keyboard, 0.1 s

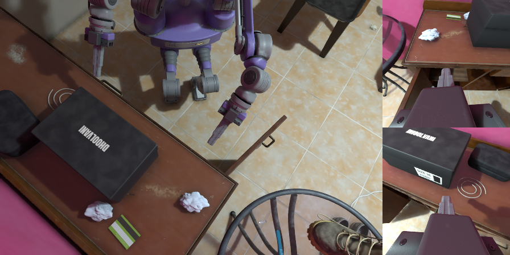R -280 728 482, -20 74 -65, -95 1 31, 0. L 108 779 264, -48 66 -58, -83 -12 55, 0. Camera 1545, 5 93 37, 100 -5 0

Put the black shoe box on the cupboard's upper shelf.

R> a10 w1 k3 e2 L> a20 r2 s9 k2 e2 j1
